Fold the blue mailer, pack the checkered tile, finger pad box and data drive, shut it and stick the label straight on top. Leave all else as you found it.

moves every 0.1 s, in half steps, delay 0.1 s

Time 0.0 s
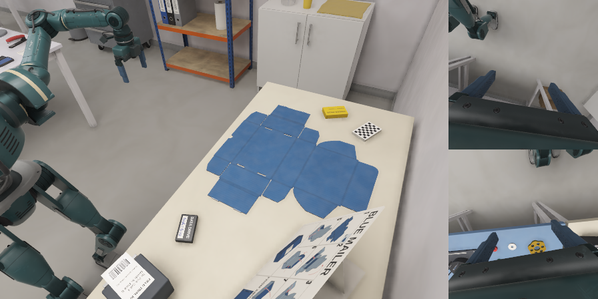C545 R358654273500600501540499592110e286610255 L401642499500600500541501591110e327592509

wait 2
B501502500
B502505499
B502508499
B503510499
B504511499
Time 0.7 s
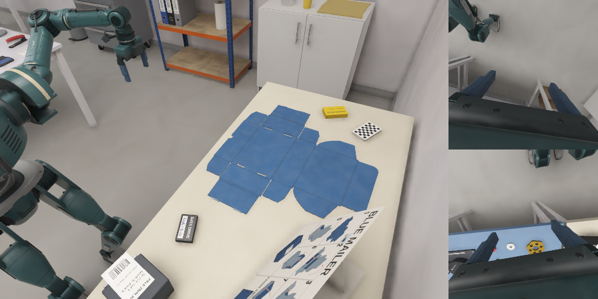C545 R360654275500600501540499591110e288610258 L404642502500600500541500591110e329592511

B504513498
B505516497
B506519497
B507521497
B507522497
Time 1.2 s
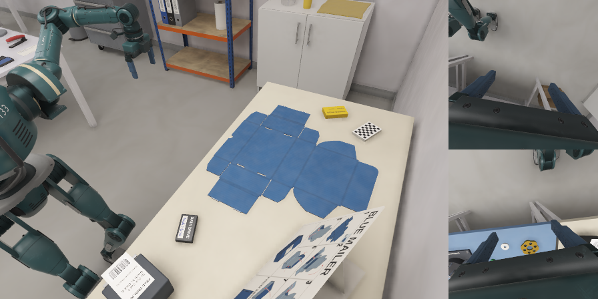C545 R365654282500600501541499591110e293610265 L411642508500600500542500591110e337592518

B507524497
B508526497
B509528496
B510529496
B510531496
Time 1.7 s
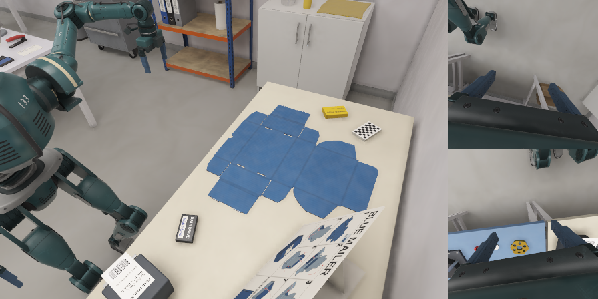C545 R374654292500600501543499591110e301610276 L423642517500600500543500590110e348592529

B510532496
B511534495
B511535495
B511536495
B512537495
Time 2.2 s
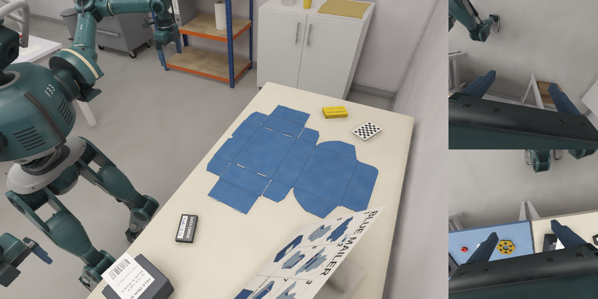C545 R385654305500600501544499590110e312610291 L438642530500600500544500590110e363592543

B513538495
B513539495
B512539495
B512540495
B513540495
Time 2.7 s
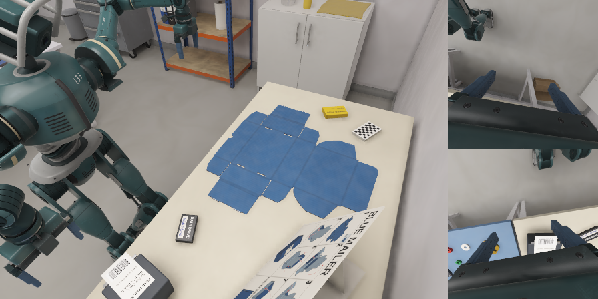C545 R398654320500600501546499589110e325610307 L455642544500600500546500589110e381592558

B514541494
B513541494
B513541494
B513540495
B513540495
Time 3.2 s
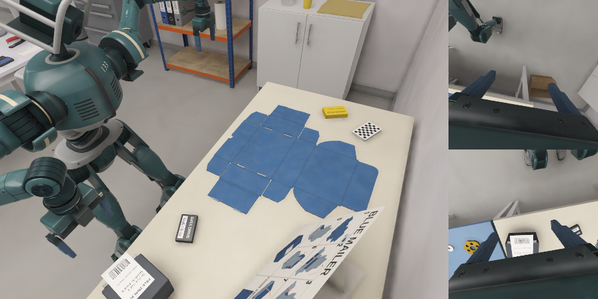C545 R412654336500600501548499588110e338610324 L474642558500600500548501588110e400592574

B513540495
B512539495
B512538495
B512537495
B512536495
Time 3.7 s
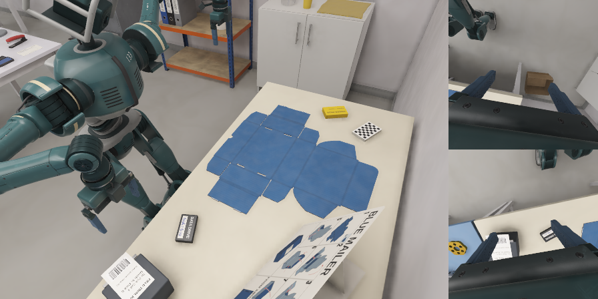C545 R425654350500600501549499587110e352610340 L491642571500600500550501587110e418592588

B512536495
B511534495
B510533495
B510532496
B510530496
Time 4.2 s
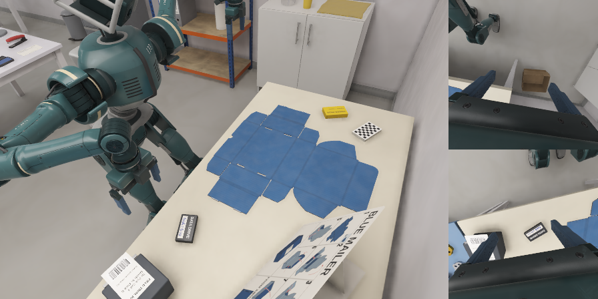C545 R437654362500600501551499586110e364610353 L507642582500600500551500586110e435592601

B509528496
B508527496
B508525497
B508523497
B507521497
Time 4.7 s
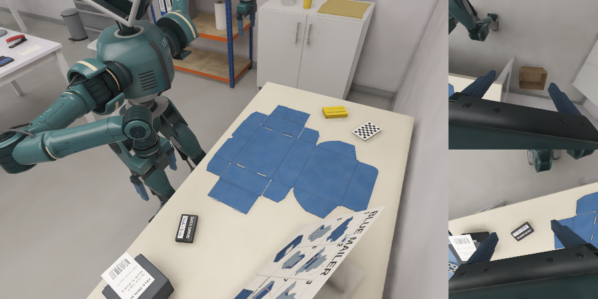C545 R447654372500600500552499585110e373610364 L520642591500600499552501585110e447592610

B506519497
B505517498
B505515498
B504512498
B503510499
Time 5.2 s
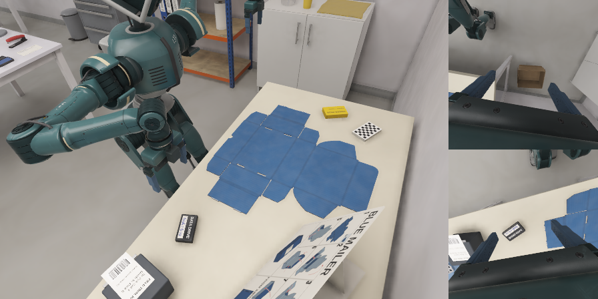C545 R453654377500600501553499585110e379610370 L528642595500600500553501585110e455592616

B502508499
B502506499
B501503499
hold
hold
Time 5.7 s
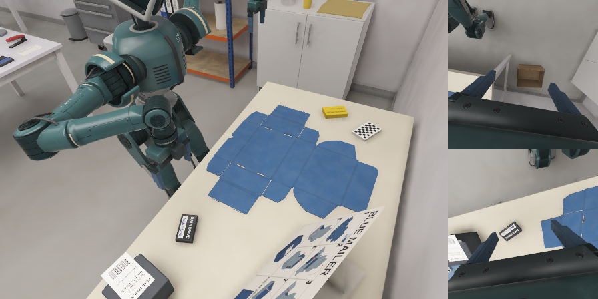C545 R455654379500600501553499585110e380610372 L530642597500600500553501585110e458592617

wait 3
L502502498
L506506494498500500500
L511512489496498502500e516514505
L517516483494498502500e524520507
L521522477492498502500e530524506
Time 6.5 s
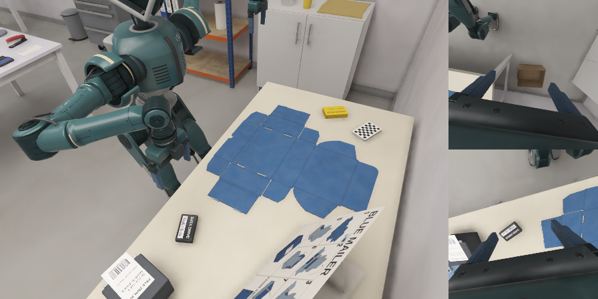C545 R454654379500600501553499585110e380610372 L532644595499600498553503585110e461594618

L524526469490496503500e534530506
L530530460490496503500e544532504
L534534454490498505500e552536501
L537536446488498507500e560542499
L539536436488496507500e564544495
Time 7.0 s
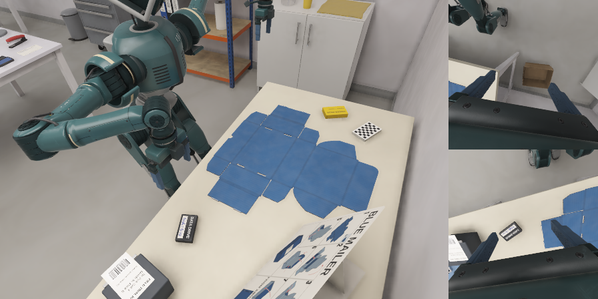C545 R454654379500600501553499585110e380610372 L539652585495599489550512586110e474604619

L540536426488496507500e569546488
L542536416490498509500e577546480
L541534406490500509500e583544471
L539532398492500508500e582542464
L534526388492500508500
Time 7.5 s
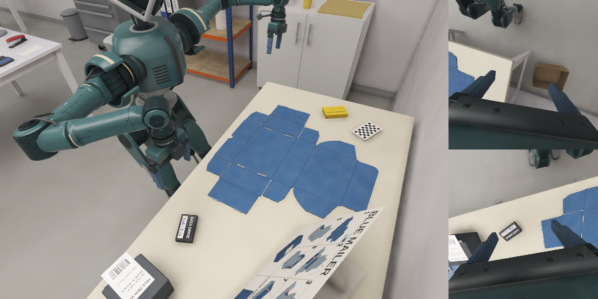C545 R455654379500600501553499585110e380610372 L550661563488597479547524585110e495616612

L530524380494500508500
L525518376498500506500e583530435
Re500498500 L519512371500502506500e580520426
L511506367502504504500e576514418
L503500364502504504500e569510412
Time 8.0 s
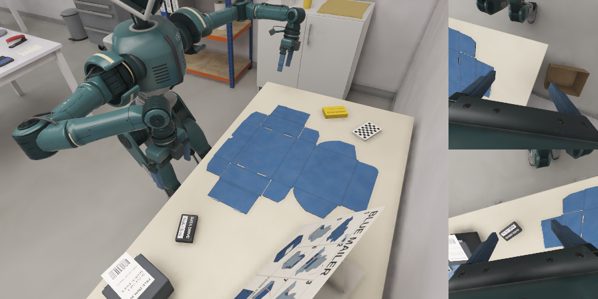C545 R455654379500600500553499585110e380610372 L557666530480595477546529584110e517623593

L497496366504502502500e561502409
L491492372506502500500e555492403
L483490375508504498500e547490399
L477486379510504495500e539486398
L472484385510502493500e529484400
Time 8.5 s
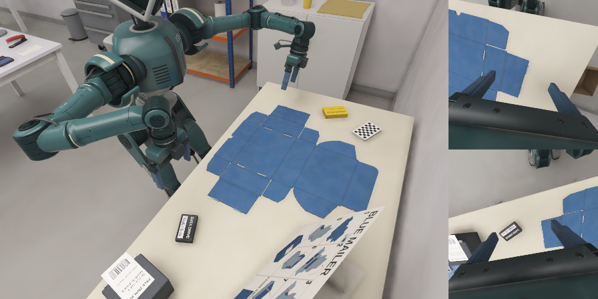C545 R455654379500600500553499585110e380610372 L554664494479596484548524584110e531621566

L468482394510502491500e521482405
Re498498500 L465482400507502490500e513476409
L465484410507502488500e506476418
L464484418507502488500e500472422
L464486428507500490500e496474426
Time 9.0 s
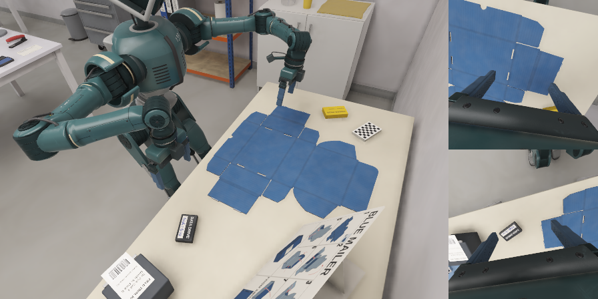C545 R454654379500600501553499585110e380610372 L545660468488599493552512585110e534615542

L464486436505500490500e493478436
L469488448505500490500e491480442
L472490455503500490500e490480454
L476492463504500492500
L483492473502500494500
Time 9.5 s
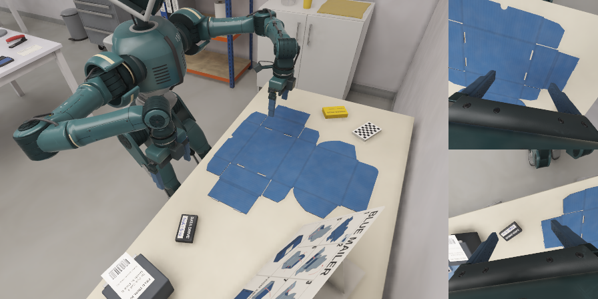C545 R454654379500600501553499585110e380611372 L536657453497600499552503585110e532610527

L487494481502500496500
L491498488
hold
hold
hold
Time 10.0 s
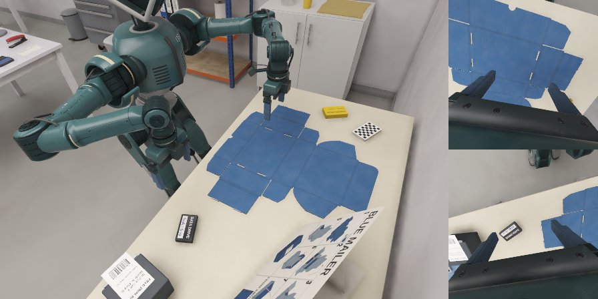C545 R455654379500600501553499585110e380610372 L534656449500600500552500585110e531609524

R515502521500522500486
R532502540500544500473
R541502550500552500500
R541502550500552500471e550478497
R539502550500552500500
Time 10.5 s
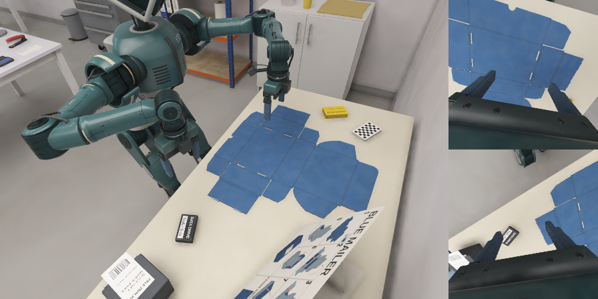C545 R462655389500600500579500561080e389607371 L534656449500600500552500585110e531609524

R539500550500552498475
R539502550500552500500
R539502550500552500480
R539502548500552500500
R539502548500552498482
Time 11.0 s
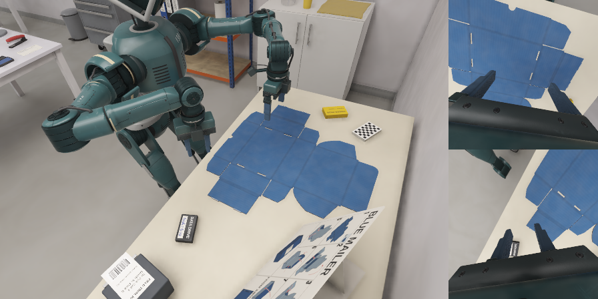C545 R472655402500600500599500517042e404603372 L534656449500600500552500585110e531609524

R539502550500552498500e553482511
R539502550500552500481e555478515
R539502548500552500500e555480517
R539502548500552498481
R537502548500550498500
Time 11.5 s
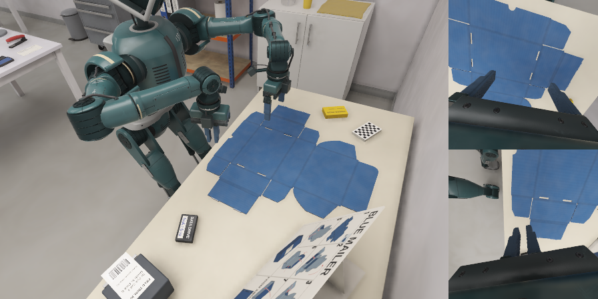C545 R483656415500600500595500469005e419598376 L534656449500600500552500585110e531608524

R534502542500546498500
R523502527500530500500
R511500511500514500500
R502500504
hold
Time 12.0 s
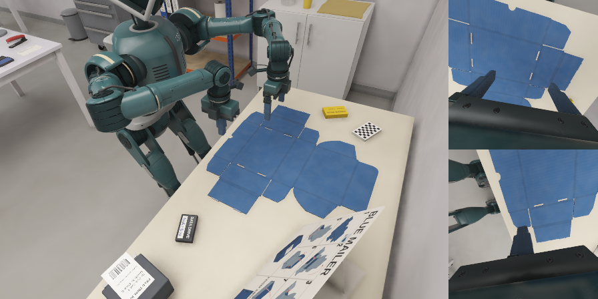C545 R488656422500600500585500447000e426597379 L534656449500600500552500585110e531609524

hold
hold
R496530532502504500500 L501536480498502496497
R493562564500506500500 L500572462496502492493
R492578579500506500500e549516521 L498592456496502492500
R494574580500506498500 L500588456495502490500
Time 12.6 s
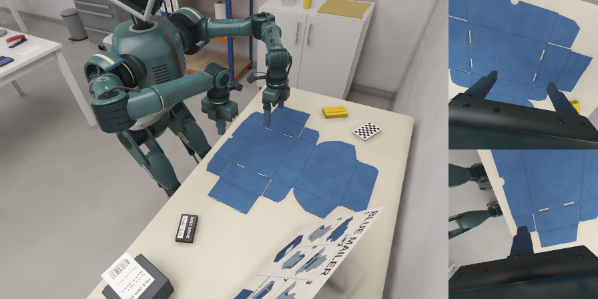C545 R487665431500600500584500445000e433600382 L534666444503600498553500585103e530615519

R492572581500506498500 L500584460495502490500
R492572577502506500500 L498578466496502492497e489532475
R494572566502506500500 L499568476e491528484
R497568552500506498500e544532530 L501554488498500498500e491524490
R500558530 L500546496
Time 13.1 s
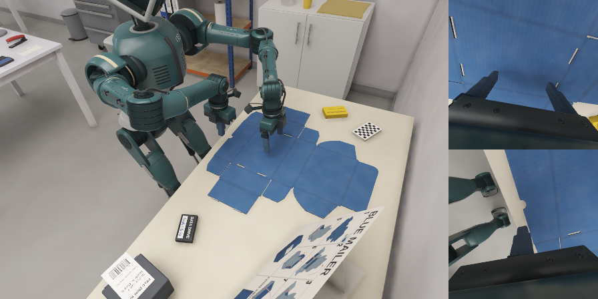C545 R485684450500600500580500440000e448608390 L534687435509599495554499584100e528624513

R504546508 L500538500
R502530498 L500528500
R504512498 L500530502
R504512498
hold
hold
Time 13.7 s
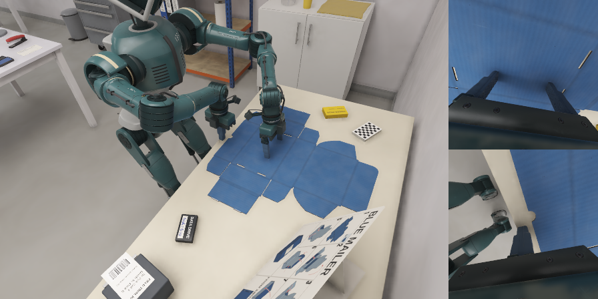C545 R485691453501600500580500439000e450611391 L534690435509599494554500584099e527625513

R516508491
R525504487
R529504484
R518502491502500498500
R512500493514500491500
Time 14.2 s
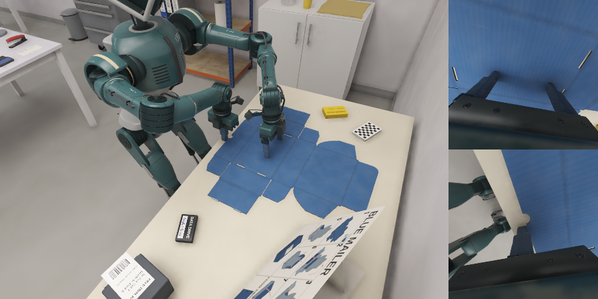C545 R488691452500600501580501440000e450611391 L534690435509599494554500584099e527625513

R510498493523500483500
R510496493527502473500
R510496493526504469500
R512496495524504467500
R512494495520506469500
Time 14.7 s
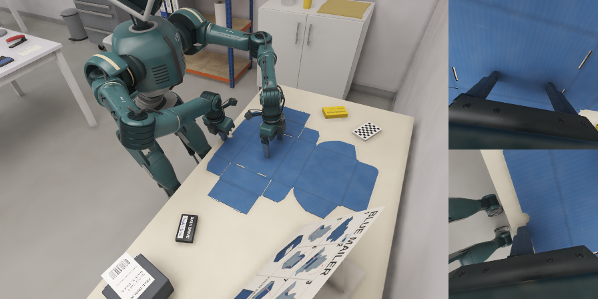C545 R488690452522595524579497438000e435617380 L534690435509599494554500584099e527625513

R512490495508508472500
R514484493495508476500
R518476491487506477500
R523470489485506477500e506486504
R529462484487506479500e504476502
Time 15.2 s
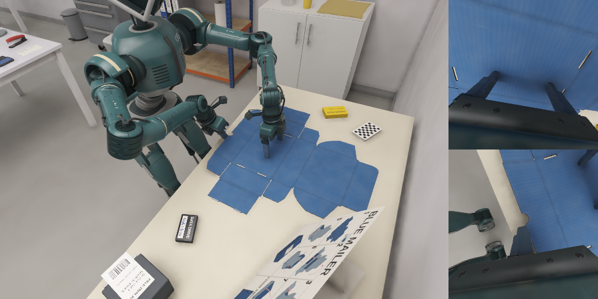C545 R489686451543588519573479435000e430618377 L534690435509599494554500584099e527625513

R533456480489504485500e500472500
R540462464481488489500
R545474445470470492500
R550482433462454494500
R548488433460444498500
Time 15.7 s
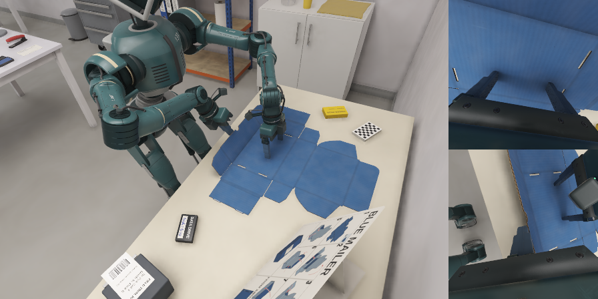C545 R497678443548587511581460457000e429609378 L534690434510599493554500584099e527625512

R545490437460440498500
R543498436462440494500 L496530504
R539508440468446494500e492482500
R537518444472452496500
R530524454478456501500
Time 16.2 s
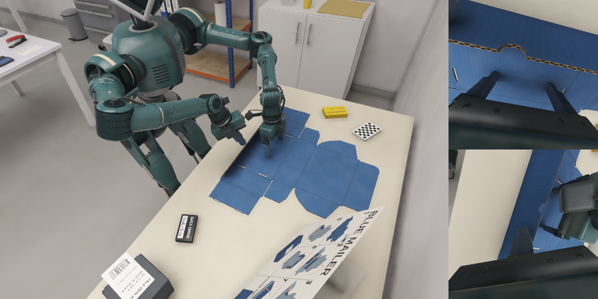C545 R507679429547588509586452516000e428603378 L534690434510599493554500584099e527625512

R516522465482458507500
R483500483482452509500
R449482491479446511500
R426488498476442509500
R416506495474444507500
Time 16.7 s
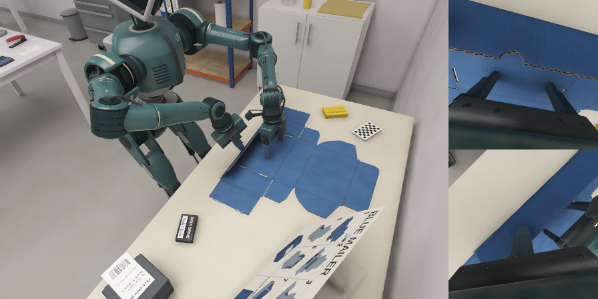C545 R499678426536592513570464561000e424601377 L534690434510599493554500584099e527625512

R419526482478456501500e447498483
R432536474484470495500e445508483
R459528480490484497500
hold
hold
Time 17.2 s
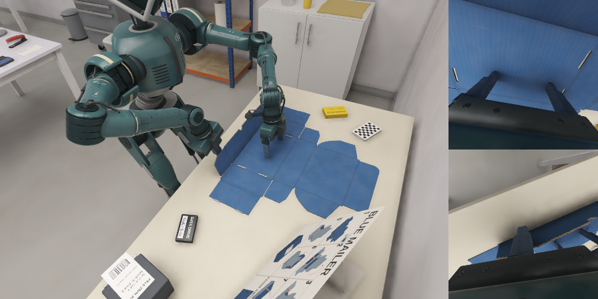C545 R485684422535593509552472581000e413601374 L534690434510599493554500584099e527625513

hold
hold
hold
R504502496
R504504496
hold
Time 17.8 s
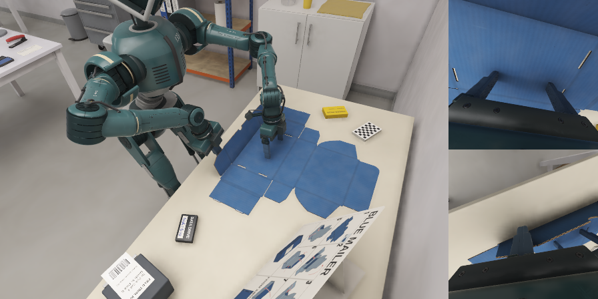C545 R485684422535593509553472580000e413601374 L534690434510599493554500584099e527625512

hold
R502502498
hold
R491506482498500494500e473520491
R469514454489502485500e423546478
R483510437489504483500e419552480
R531492438493502490500e472524494
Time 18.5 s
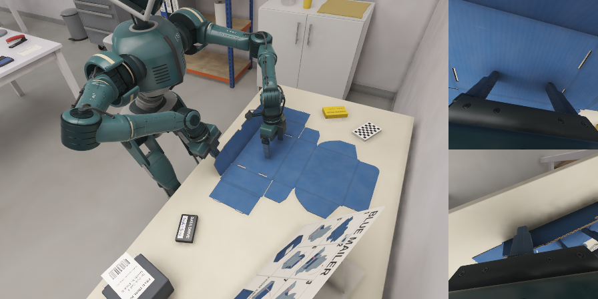C545 R481686416541591505551472581000e402609371 L534690434510599494554500584099e527625513

R564482454
R561484477
R556490497
R565494513
R568498530
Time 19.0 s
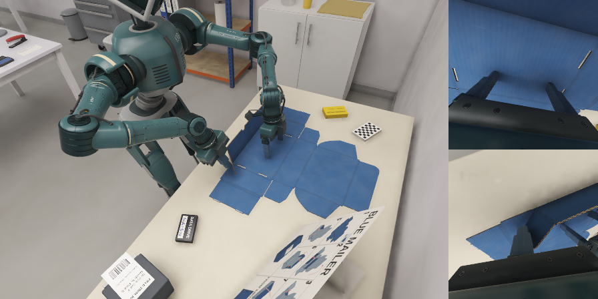C545 R495682409543590503551473582000e413607372 L534690434510599493554500584099e527625513

R561504549
R541510560e567498522
R521514563e555502521
R501518560e539506516
R487520555e527510511
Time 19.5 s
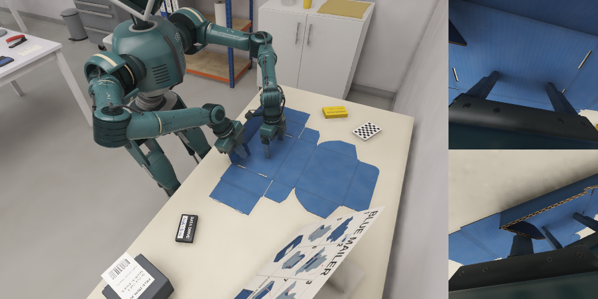C545 R506684423543590503551473582000e429608378 L534690434510599494554500584099e527625512

R489500523e506498504
R503464476e478480493
R500432454e455462488
R480414471502500502500
R470422470500498508500
